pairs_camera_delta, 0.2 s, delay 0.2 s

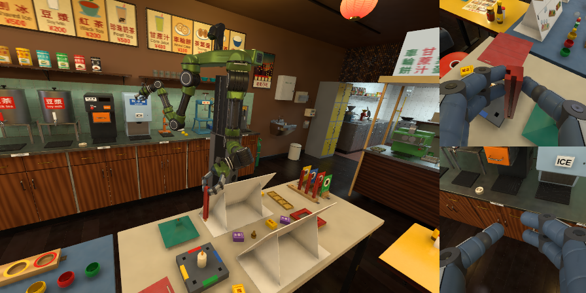R -695 -410 1579, -70 33 63, 60 -21 78, 19, tips 0 -19 145, 12 17 146, -12 18 147. L -51 185 781, -49 68 -55, -85 -20 49, 12, tips 0 16 145, 12 -14 147, -12 -14 146. Base. Camera 722, 7 -95 -31

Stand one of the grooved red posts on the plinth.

R: position x=-1 y=+0 z=+0 rotation rx=+0.1 ry=+0.0 rz=-0.1 grip=+1 thumb thumb_x=+0 thumb_y=+0 thumb_z=+0 index index_x=+0 index_y=+0 index_z=+0 middle middle_x=+0 middle_y=+0 middle_z=+0 | L: position x=+0 y=+0 z=+0 grip=-12 thumb thumb_x=+0 thumb_y=-16 thumb_z=-7 index index_x=+0 index_y=+13 index_z=-5 middle middle_x=+0 middle_y=+15 middle_z=-6 | base forward=-2 left=+2 turn_left=-1.1
